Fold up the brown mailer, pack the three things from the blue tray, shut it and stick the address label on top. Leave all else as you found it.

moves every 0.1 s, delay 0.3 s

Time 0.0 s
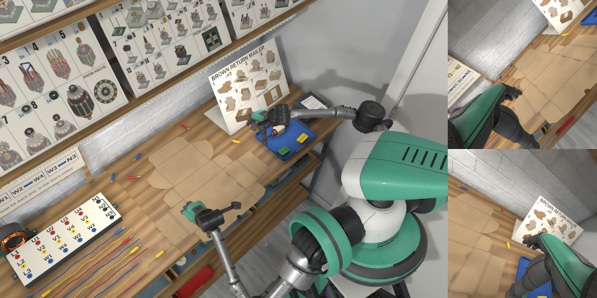C552 R538798502500600499448501585096t515488623i521606624m504606625r487607622l472604602e635761492 L486813411500600500552500414096t515512623i521394624m504394625r487393622l472396602e532813332

hold
B501504504
B504516514
B508532527
B510545539
B512554547
B512558551
L501499499 B512555549
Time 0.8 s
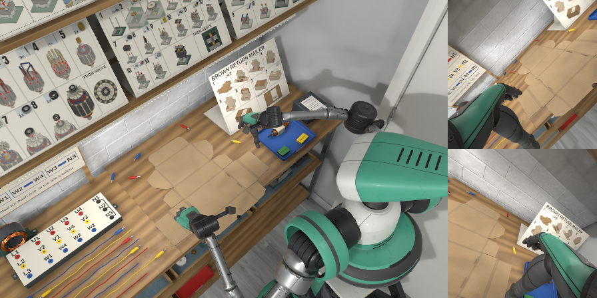C552 R526797496499600499444500583096t515488623i521606624m504606625r487607622l472604602e625761490 L478812402499600500556500417096t515512623i521394624m504394625r487393622l472396602e528813327

B510546542
B508534530
B505519516
hold
hold
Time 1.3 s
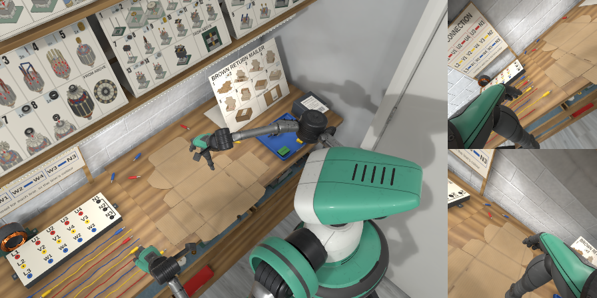C552 R480798467501600500431501572096t515488623i521606624m504606625r487607622l472604602e578761478 L449813366501600500569500428096t515512623i521394624m504394625r487393622l472396602e512813300

hold
hold
hold
hold
Li499500500m500510500r500504501
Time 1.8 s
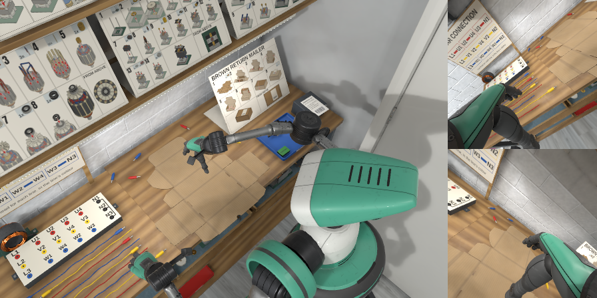C552 R479798466500600499430501572096t515488623i521606624m504606625r487607622l472604602e575761477 L449812365500600500570500428096t515512623i521394624m504394625r487393622l472396602e511813298

Li497500500m500534493r500524499l501512505
Li495500500m501555471r501558481l505543504
Li495500500m502550457r502560455l507563481
Lm502528461r502539450l505551457
Lm501509479r502512466l503524457
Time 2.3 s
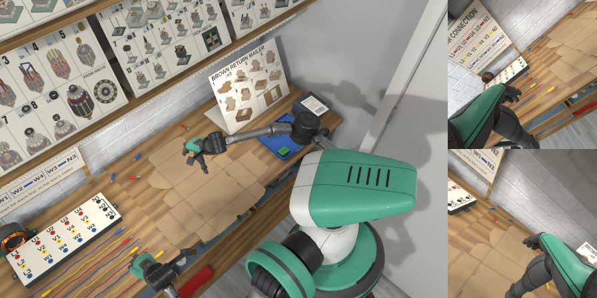C552 R479798466500600499430501572096t515488623i521606624m504606625r487607622l472604602e575761477 L448813365500600500570500428092t515512623i519394624m504417622r487408622l473402606e511813298

Lm501502492r501501488
Lm500500494l500499491
Lr500500498
Ri499500500m500490500r500497501 Lm500500497r500500496l500499497
Ri497500500m500466493r500476499l501488505
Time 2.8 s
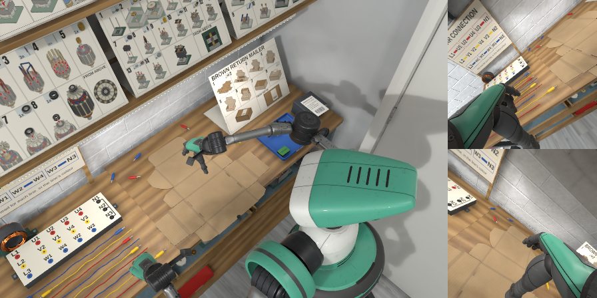C552 R479798466500600499430501572096t515488623i521606624m504606625r487607622l472604602e575761477 L448813365500600500570500428072t515512623i515395624m506457578r490460570l479462563e511813298

Ri495500500m501445471r501442481l504457504
Ri495500500m502450457r502439455l507437481
Rm502472461r503460449l506449456
Rm501491479l503476456
Rm501498492r501499487l500498475
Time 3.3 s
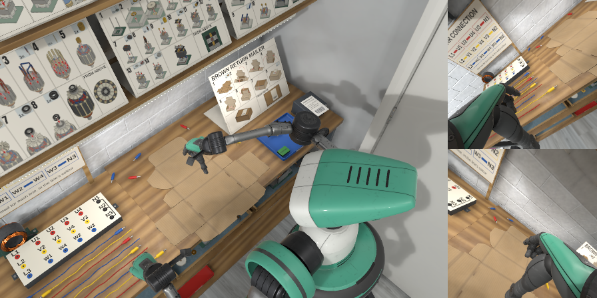C552 R479798466500600499430501572079t515488623i517605624m505560609r487564614l474576609e575761477 L448813365500600500570500428072t515512623i515395624m506456574r490460567l478461560e511813298

Rm500500494r500500496l500500494
Rr500501496l500501497
Rm500500497
Rr500500498
hold
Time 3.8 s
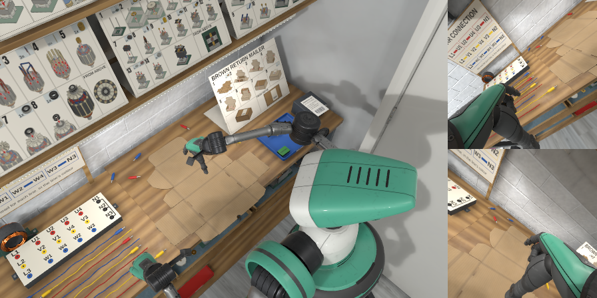C552 R479798466500600499430501572072t515488623i515605624m506544576r490539569l478538562e575761477 L448813365500600500570500428072t515512623i515395624m506456574r490460567l478461560e511813298

hold
Rr500501500
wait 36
R500501497497500501500
R500504492493500502500
R500507487489500502500e503505502
R500509481484500503500e505506503
R500508476479501504500e507508504
R500507470475502505500e509511505
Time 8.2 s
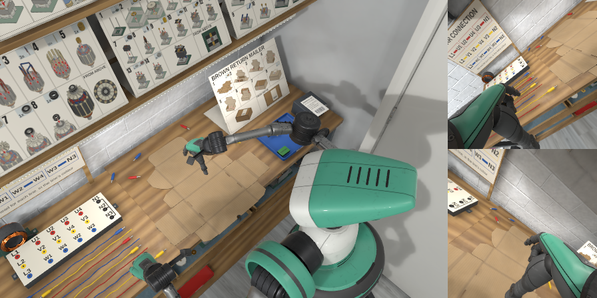C552 R479798464499600495430503572072t515488623i515605624m506544574r490541566l478539560e576762477 L448813365500600500570500428072t515512623i515395624m506456574r490460567l478461560e511813298

R500504466470503506500e509514505
R501499463466504506500e512516506
R503493461461506506500e514517506
R503485461457508505500e516518506
R504476464453510504500e519519506
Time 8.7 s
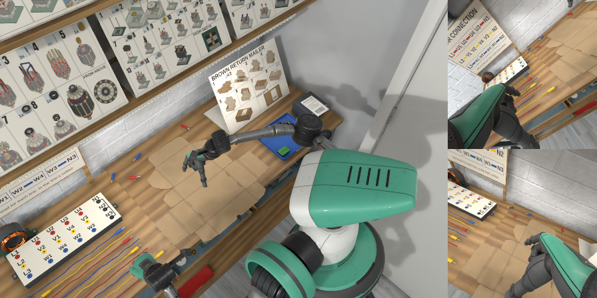C552 R478802450492591459431525568072t515488623i515605624m506544574r490541566l478539560e579766479 L448813365500600500570500428072t515512623i515395624m506456574r490460567l478461560e511813298

R504467470449511503500e519521505
R505458478446513501500e522522504
R505452490443515499500e523522504
R506448504440516496500e525522503
R506448519438517494500e527523502
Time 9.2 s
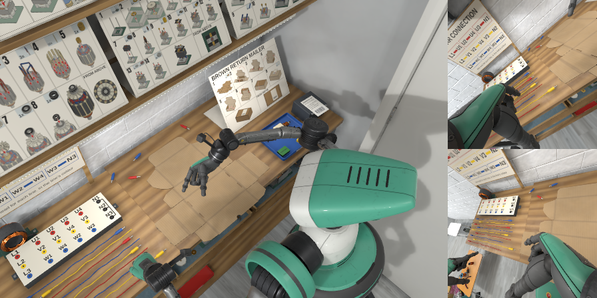C552 R479791429476538411437564544072t515488623i515605624m506544574r490541566l478539560e587775482 L448813365500600500570500428072t515512623i515395624m506456574r490460567l478461560e511813298

R506450534436517492500e528522500
R507458547435516490500e529521499
R509468559434516488500e530520498
R511481568433515486500e531519497
R513495573433515486500e532517496
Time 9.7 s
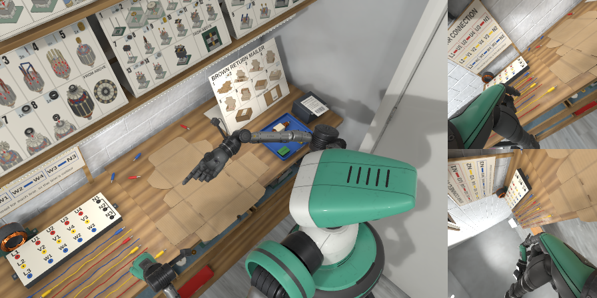C552 R480763434449451430448583480072t515488623i515605624m506544574r490541566l478539560e600785484 L448813365500600500570500428072t515512623i515395624m506456574r490460567l478461560e511813298

R515509575435515485500
R518524573436514484500
R522535567437514484500
R526544559439515484500e530509493
R529551549442515484500e529507493
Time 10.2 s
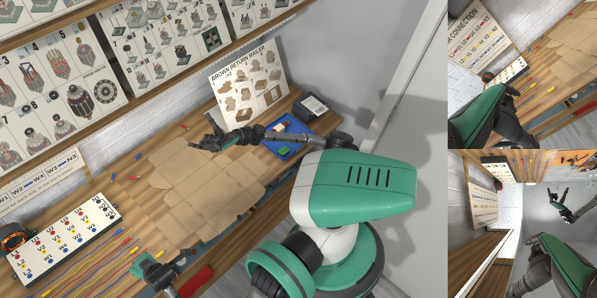C552 R485755471424438522450534421072t515488623i515605624m506544574r490541566l478539560e615793483 L448813365500600500570500428072t515512623i515395624m506456574r490460567l478461560e511813298

R532555538446514483500e528505493
R535555526449513483500e527502493
R537553514452512483500e525499494
R538550504456511483500e523497494
R537545495460510483500e521496495
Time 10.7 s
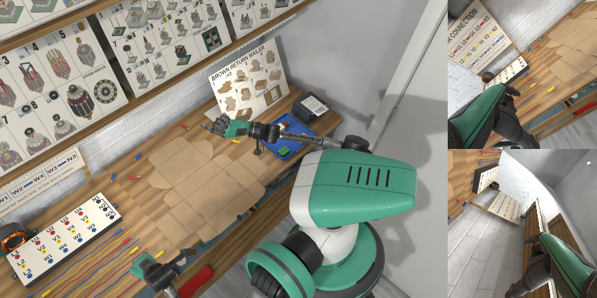C552 R498781500429514569430471435072t515488623i515605624m506544574r490541566l478539560e631796481 L448813365500600500570500428072t515512623i515395624m506456574r490460567l478461560e511813298

R536539488464509483500e518495496
R534533484467507484500e516494497
R532527482471506485500e514494497
R529521481475505486500e512494497
R526516480479504488500e510495498
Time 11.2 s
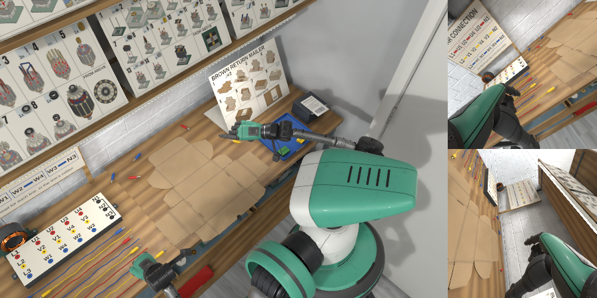C552 R518807501456577545410462477072t515488623i515605624m506544574r490541566l478539560e642794478 L448813365500600500570500428072t515512623i515395624m506456574r490460567l478461560e511813298

R522511482482503489500e508495499
R518509485486502491500e506497499
R514505489490501493500
R509504492493501495500
R504501496
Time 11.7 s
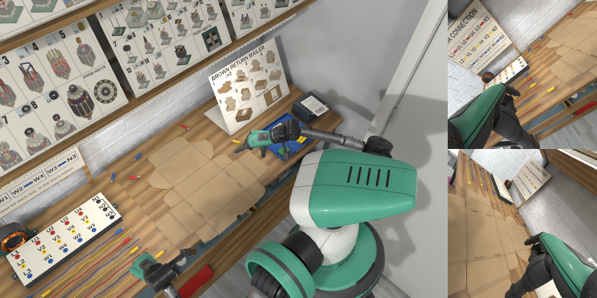C552 R533819489479597511402479499072t515488623i515605624m506544574r490541566l478539560e649791477 L448813365500600500570500428072t515512623i515395624m506456574r490460567l478461560e511813298

R501500499
hold
hold
hold
hold
hold
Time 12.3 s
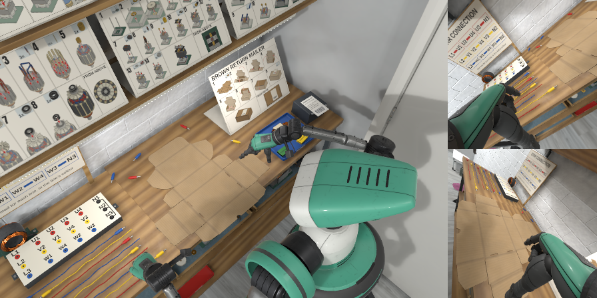C552 R538820486486599501401486502072t515488623i515605624m506544574r490541566l478539560e650790476 L448813365500600500570500428072t515512623i515395624m506456574r490460567l478461560e511813298

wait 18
R495502505501496500500t500501501i500494502 L503503518501508501500t500498501i500506502
R491504509501492500500t500507502i500487502 L505507537502515502500t500493502i500513502
R488505512502490501500t500512501i500484498 L506509547502519502500t500488501i500516498
R488506513502491501500t500512501i500488496 L505509548502520502500t500487501i500512496
R488505512503491501500t500510499i500491489 L506509547502520503500t500490500i500509489
R488505511503491500500t500508495i501489484 L506509547503520503500i501511484
R488505511503490500500t500510489i501489487 L507509547503520502500i501511487
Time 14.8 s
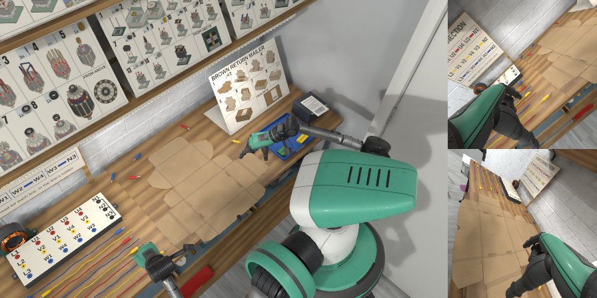C552 R535821488486599501401486493059t515494625i515592626m506544574r490541566l478539560e646793477 L450815376499600502557502418060t515507624i515408626m506456574r490460566l478461560e507812300

R487505512502491501500t501511484i501490493 L506508547503520502500t500500497i501510493e480499525
R487505513502491501500t501510486i501491498 L506508547503520502500t500496493i501509498e482502529
R488505513502491501500t501511492i501495500 L506509547503520502500t501490486i501505500
R488507513502490500500t501510497i501497500 L506509547503520502500t501489484i501503500
R487508513503490500500t500505498i501493498m500500499r500500499l501500499 L506508548504520503500t501490487i500501500
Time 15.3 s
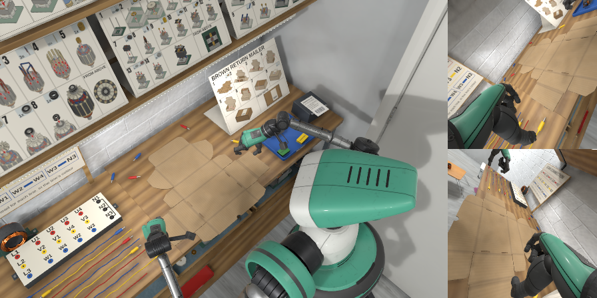C552 R529824495484599502404485476033t516512615i516575608m506544574r490541566l478539560e637796479 L452820400496600505525506403040t515496625i516425608m506456574r490460566l478461560e495810309

R485510514503491500500t500498500i500499500m500500501r500499500 L506508548504520503500t501491494
R484511515503491501500t500500499m500500501 L506509547503520502500t501491498
R484513516502492501500t500502500i499502501m500500501 L503511546503520502500t500497499i501506498m500500499r500500499l500500499
R485515517502493501500t500509498i501493497m500500498r500501498l500500499 L499514543503520502500t499502500i500501500m500500501l501500500
R485517516502494500500t500501500i500501500m500500499r500501500l500500501 L492518539503520503500t500499500m500500501
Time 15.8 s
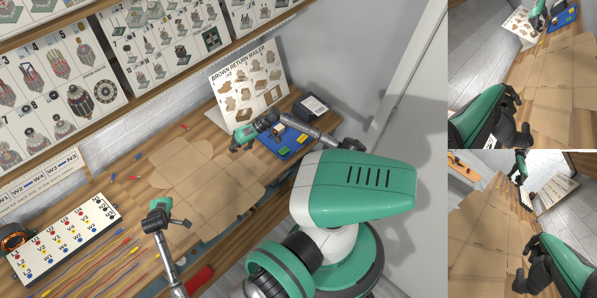C552 R522828502483598503410486460017t517523606i518566607m506544574r490540566l479539560e625798480 L455824424495599511490510401023t517481607i517431608m506456574r490460566l478461560e487810327

R485517515502494500500t501500501 L486522534503519503500t501492498i501505498m500500499r500499498l500500499
R485517515502495500500t500498501m500500501l500500501 L479526531504519502500t501499500i500498500m500500499r500499500l500500501
R487516514501496500500 L478527527503519502500t500499500m499500500r500500501
R492511509501497500500 L485518517502513502500t500502501m500500501l500500501
R497504503
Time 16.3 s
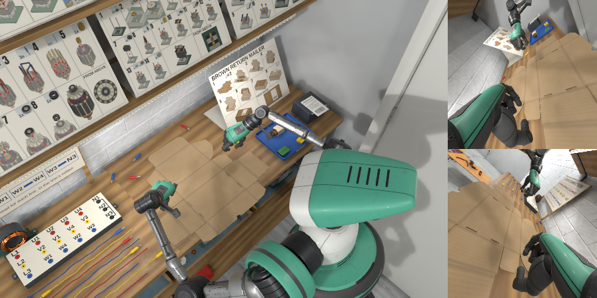C552 R514836510481598503416486448015t517525606i517567607m506544574r490541566l479539560e611798480 L452833445496599516457512411016t517476606i517433607m506456574r490460565l479461559e484807348

L500500500
hold
hold
hold
R500512499 L502513501
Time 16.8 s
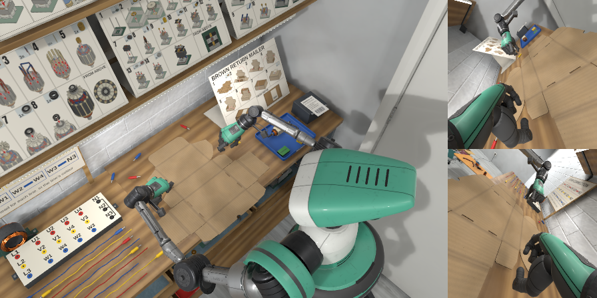C552 R510840514481598503418486444016t517525606i517569608m506544574r490541566l479539560e603797479 L446840452497598519441514420016t517475606i517431607m506457574r490460566l479461560e482802361

R501523496 L504525501
R502531495 L505532501
R502529495 L504529501
R501521497 L503522501
R500513498 L503513501
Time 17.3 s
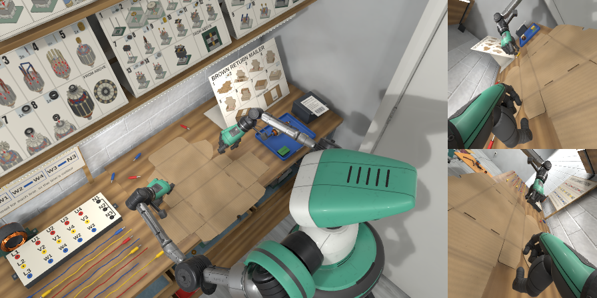C552 R510845513481598504418486444016t517525606i517569608m506544574r490541566l479539560e603798478 L447845452497598519442513420016t517475606i517431607m506457574r490460566l479461560e483803361

R499506499 L501507501
R499506499 L501506500
R499506499 L501505500
hold
Rt501499502 L500505501
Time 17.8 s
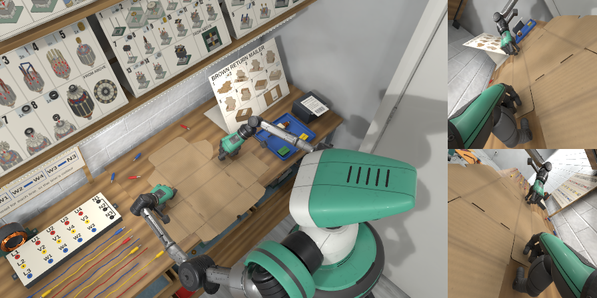C552 R510854512481598504418486444016t517525606i517569608m506544574r490541566l479539560e602801476 L448855453497598519441514420016t517475606i517431607m506457574r490460566l479461560e485805363

R499505499 L500505501500499499500
Rt502499502 Lt501501502
Rt502499502
R498504498 L502503502t501502502
R495501496t502498503 L504501504
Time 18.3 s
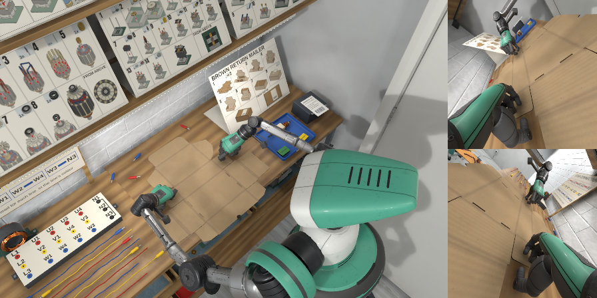C552 R510854512481598504418486444016t516526605i517569608m506544574r490541566l479539560e602801476 L449855453496598519442513420015t516474605i517431607m506457574r490460566l479461560e486805363

R493500493 L506501506t502502502
R492500492t502499502 L507501507
R494502494 L507501506
R496502497
Rt501502500 Lt501499501
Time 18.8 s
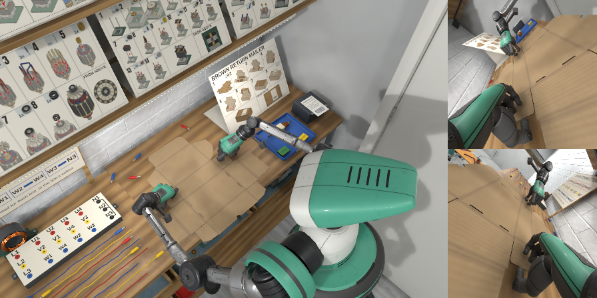C552 R509853510481598504418486444017t517524607i517569608m506544574r490541566l479539560e602802476 L450854454497598519442513420017t517476606i517431607m506457574r490460566l479461560e486805363

L502503502
Rt501503499 Lt501498500
R499502498t501504499 L502502502t501497499
R499499499 L501499502t501496499
R499494499t501505499 L501494501
R498489498 L502489502t501495499
R497486497t501506498 L503485503t501494498
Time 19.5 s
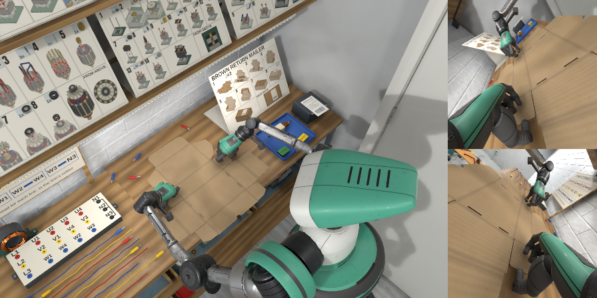C552 R508853509481598504418487444019t517522607i517569608m506544574r490541566l479539560e601802476 L451854455496598519442513420019t517478608i517431607m506457574r490460566l479461560e486806364

R495484495 L505483504
R493482494t501507497 L507483506t501493498
R491482491t501508497 L509483508t501493497
R489483489 L511484510t502492497
R486485486t501508498 L514485513
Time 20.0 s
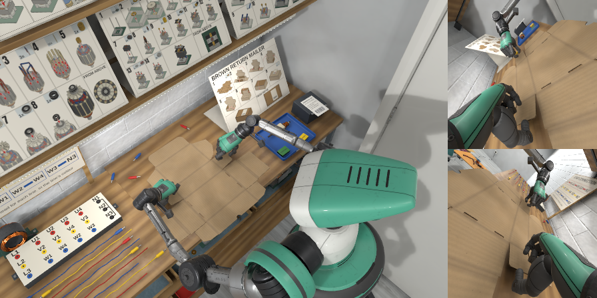C552 R507848509481598504418487444019t517522607i517569608m506544574r490541566l479539560e602801476 L452849456496598519442514420019t517478607i517431607m506457574r490460566l479461560e486805363

R483487484t501507499 L517487516t502493499
R480490481 L520490519t502494499
R478495479e490498498 L522495521
R476500478499500501500t501500501 L524501522501500499500t501499501
R475506476499500502500t501498502 L525506523502500499500t501502502
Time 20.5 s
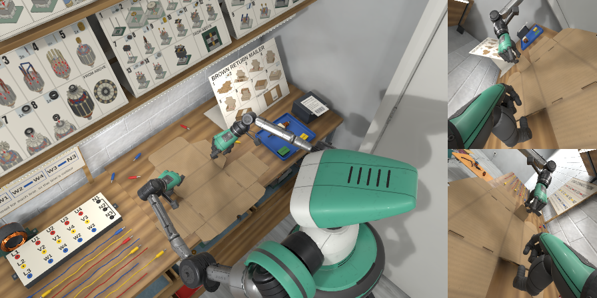C552 R501839503481598504418486444012t517529604i517569608m506544574r490541566l479539560e600799477 L457840461497598519442514420013t517471604i517431607m506457574r490460566l479461560e486804365

R478516478499500503500t500496503 L523517521502500499500t500504503
R482525482499500503500t500496503 L518525517502500498500t500505503
R490529490498500503500t500495503 L510529510503500498500t500505503
R496526497498501503500 L504525504504500498500t500504502
R499518498498500502500t500497501 L503517502t499503502
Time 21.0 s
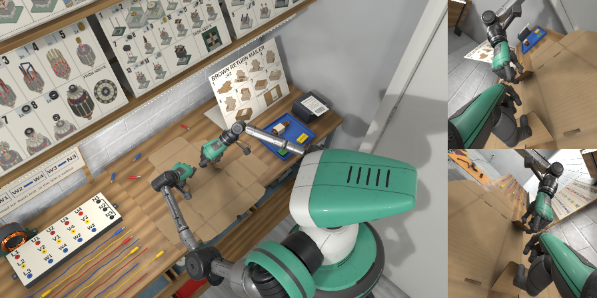C552 R490843492479598502419484444012t518529606i517569608m506544574r490541566l479539560e594800474 L469844472498598521442516420012t518471605i517431607m506457574r490460566l479461560e490806371

R500507499t499497500 L501506500
R502484501 L499484498t499502501i499496501
R506462504 L496463494
R515449507501500499500i500502500 L493449485499500500500
R527454506501500497500t500501499i500501500 L493453473497501500500t500500499i500501500
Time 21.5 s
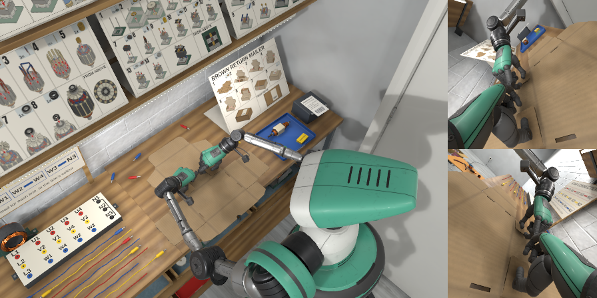C552 R489851491475597499419479445016t517525607i517568607m506544574r490541566l479539560e592804470 L470852474501597525443521421014t517474607i517433607m506457574r490460566l479461560e493808372

R538468500499499496500i500499500 L498467462495502500500t500499499
R545482494498498495500i500499500e539497511 L504482454495503499500
R549495488497497495500t500501500 L510496450495503497500
R551501485497496496500 L512502448496503497500
R552505483496496496500 L514506448495504497500
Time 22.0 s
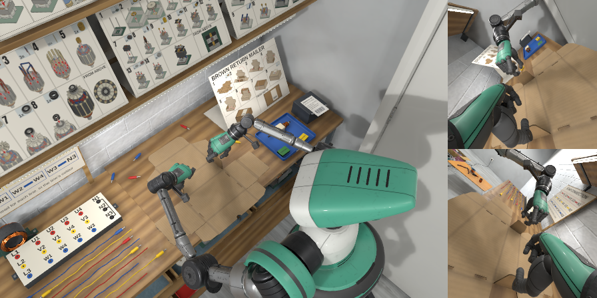C552 R501832492479598500419482444017t517524606i517569608m506544574r490541566l479539560e602801476 L468832462501598521442517421017t517476607i517431608m506457574r490460566l479461560e488807364

R552506484496496496500 L514506448495504497500
R551508484496497496500 L514508448496504497500
R549513483497497496500 L514512450496503497500
R543523483 L515522456
R536533483499498498500 L515533464498501498500
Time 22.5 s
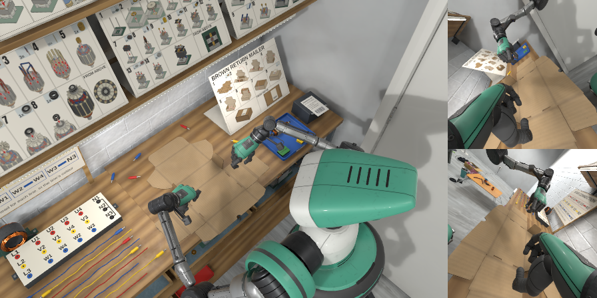C552 R526833485486599494421485441016t517525607i517569608m506544574r490541566l479539560e625801478 L475833436506599514438515423016t517475607i517431608m506457574r490460566l479461560e488812343

R525543485 L514543474
R515545487 L512545484
R505533489 L510534494
R497517492 L508517502
R493505493e495502501 L507504507
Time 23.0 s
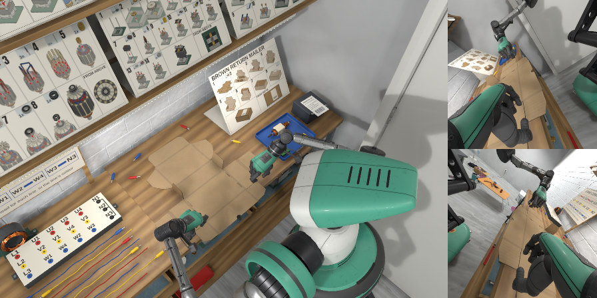C552 R544847476489599492422486439016t517525607i517569608m506544574r490541566l479539560e644801473 L483848418509599511437514424016t517475607i517431608m506457574r490460566l479461560e495816324

R493501493 L507501507
R495500495 L505501504
hold
Lt501498500
Rt501503499 Lt501497500
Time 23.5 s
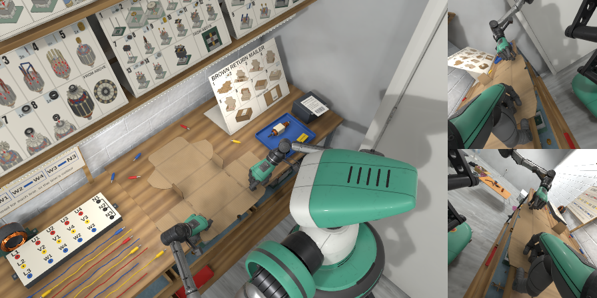C552 R543854473489599492422487439017t517524607i517569608m506544574r490541566l479539560e644803471 L486854419508599511437514424018t517477606i517431608m506457574r490460566l479461560e498818322

hold
R499499499 L501499501
R499496499t501504499 L501496501t501496500
R499491498 L502492502t501496499
R498487498t500505499 L503488502t501495499
R497485496 L504485503t501494498
R494484495t500506498 L506484504
R492483493 L508483507t501493497
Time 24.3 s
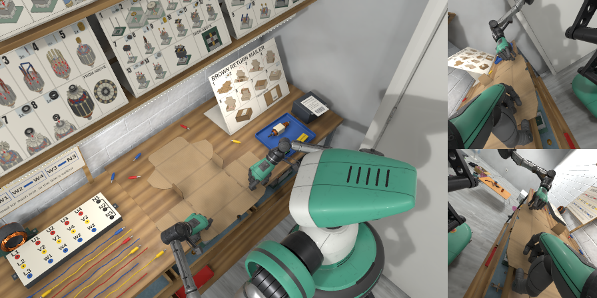C552 R543852472490599492422487439018t517523607i517569608m506544574r490541566l479539560e644803471 L487852419509599511437514424019t517477608i517431608m506457574r490460566l479461560e498818323

R490483490499500501500 L510483509
R488483487t501507498 L513484511
R485485485t501507498 L515487514t501493498
R482488483 L518489517t501493499
R479492481t501505500 L521492519
